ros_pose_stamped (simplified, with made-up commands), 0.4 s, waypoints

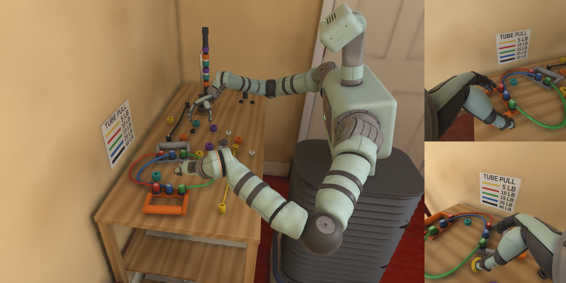R 608 -100 173, -7 61 -79, 100 8 -3, 70, tips 13 -2 104, 18 80 105, 3 81 105. L 555 254 175, 6 -61 -79, -100 -8 -1, 70, tips 12 2 104, 18 -80 105, 3 -81 105. Base. Camera 362 967 773, 15 -82 -55, -98 -17 -1
right_pose: {position: {x: 0.6078, y: -0.1001, z: 0.1733}, orientation: {x: -0.644, y: -0.692, z: -0.212, w: 0.248}}
right_gripper: {position: 0.0703}
right_thumb: {thumb_x: 0.0129, thumb_y: -0.0024, thumb_z: 0.1044}
right_index: {index_x: 0.0181, index_y: 0.0803, index_z: 0.1053}
right_middle: {middle_x: 0.0033, middle_y: 0.0807, middle_z: 0.1054}
left_pose: {position: {x: 0.5551, y: 0.2536, z: 0.1747}, orientation: {x: 0.695, y: -0.642, z: 0.240, w: 0.217}}
left_gripper: {position: 0.0702}
left_thumb: {thumb_x: 0.0123, thumb_y: 0.0021, thumb_z: 0.1043}
left_index: {index_x: 0.0176, index_y: -0.0805, index_z: 0.1052}
left_middle: {middle_x: 0.0035, middle_y: -0.0809, middle_z: 0.1055}
base: {forward: 0.0000, left: 0.0000, turn_left: 0.000}

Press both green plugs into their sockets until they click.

finished: true
